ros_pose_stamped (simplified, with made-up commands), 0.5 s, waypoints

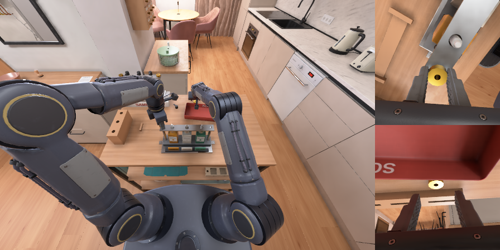R 759 -59 64, 57 2 -82, -3 100 0, 48. L 430 129 182, 0 -1 -100, -91 -42 0, 25. Base. Head 0 53. Camera 48 0 684, 60 0 -80, 0 -100 0
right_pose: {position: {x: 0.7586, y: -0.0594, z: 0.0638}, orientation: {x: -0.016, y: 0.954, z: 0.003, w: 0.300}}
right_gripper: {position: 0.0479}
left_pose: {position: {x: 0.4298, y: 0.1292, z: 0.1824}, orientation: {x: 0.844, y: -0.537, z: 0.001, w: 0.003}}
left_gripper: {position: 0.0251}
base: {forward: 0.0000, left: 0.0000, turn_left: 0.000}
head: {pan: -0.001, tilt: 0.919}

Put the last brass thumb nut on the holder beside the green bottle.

right_pose: {position: {x: 0.7875, y: -0.0609, z: 0.0197}, orientation: {x: -0.012, y: 0.954, z: 0.004, w: 0.300}}
left_pose: {position: {x: 0.4300, y: 0.1296, z: 0.1823}, orientation: {x: 0.844, y: -0.537, z: 0.000, w: 0.002}}
left_gripper: {position: 0.0127}
head: {pan: 0.002, tilt: 0.918}
